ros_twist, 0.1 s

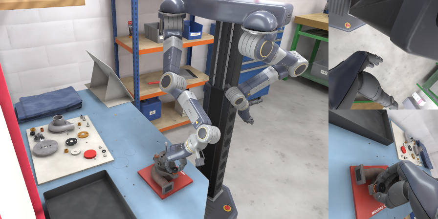R 402 108 102, -16 -12 -98, 59 -81 0, 18, tips 14 30 124, 24 63 125, 6 62 124, -10 40 58, -21 40 52. L -148 186 191, -91 39 -14, -2 29 96, 96, tips 15 12 123, 21 -106 124, 4 -106 125, -13 -107 122, -28 -104 102. Base. Camera 1070 609 869, -66 -56 -50, -66 75 3

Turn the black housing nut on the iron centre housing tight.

right_twist: {linear: {x: 0.000, y: 0.000, z: 0.000}, angular: {x: 0.00, y: 0.00, z: 0.00}}
right_gripper: {position: 0.003}
right_thumb: {thumb_x: -0.005, thumb_y: -0.010, thumb_z: 0.002}
right_index: {index_x: 0.000, index_y: 0.000, index_z: 0.000}
right_middle: {middle_x: 0.000, middle_y: 0.015, middle_z: 0.014}
right_ring: {ring_x: 0.000, ring_y: 0.000, ring_z: 0.000}
right_little: {little_x: 0.000, little_y: 0.000, little_z: 0.000}
left_twist: {linear: {x: 0.000, y: 0.000, z: 0.000}, angular: {x: 0.00, y: 0.00, z: 0.00}}
left_gripper: {position: 0.096}
left_thumb: {thumb_x: 0.000, thumb_y: 0.000, thumb_z: 0.000}
left_index: {index_x: 0.000, index_y: 0.000, index_z: 0.000}
left_middle: {middle_x: 0.000, middle_y: 0.000, middle_z: 0.000}
left_ring: {ring_x: 0.000, ring_y: 0.000, ring_z: 0.000}
left_little: {little_x: 0.000, little_y: 0.000, little_z: 0.000}
cmd_vel: {linear: {x: 0.000, y: 0.000}, angular: {z: 0.00}}
